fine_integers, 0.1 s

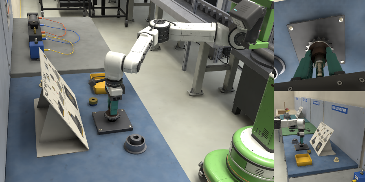R 939 42 72, 0 0 -100, -1 -100 0, 33. Base. Camera 1286 1124 816, -33 -80 -49, -94 34 8
93949,4171,7237,31366,-209,10,3279,0,0,0

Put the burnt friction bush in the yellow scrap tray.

93966,4175,8075,31372,-220,22,26,0,1,0
